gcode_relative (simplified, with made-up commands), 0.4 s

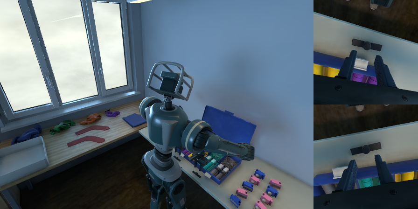R 248 -112 75, 1 1 -100, -5 100 1, 36. L 245 106 77, -1 0 -100, -6 100 0, 36. Base. Camera -546 -633 1064, 55 71 -44, 79 -61 -1

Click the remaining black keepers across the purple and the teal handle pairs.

T1 G91 G1 X-2.0 Y1.5 Z-1.0
T2 G91 G1 X-2.0 Y0.8 Z-1.2
